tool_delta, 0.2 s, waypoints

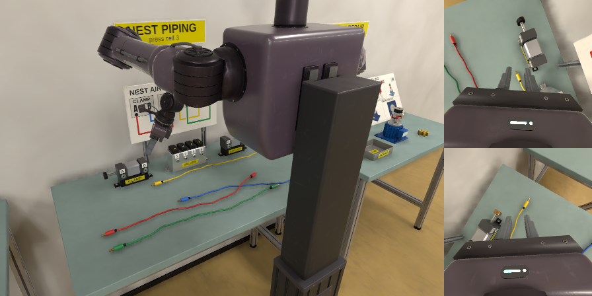R 217 532 1314, 10 85 53, 94 10 -33, 27. L -274 531 1020, -47 88 -4, -10 -1 100, 27. Base. Camera 702, 0 46 89, 100 -1 0

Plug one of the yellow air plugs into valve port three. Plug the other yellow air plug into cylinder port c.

R500500528490499514500 L475509512507499488500 B500500500
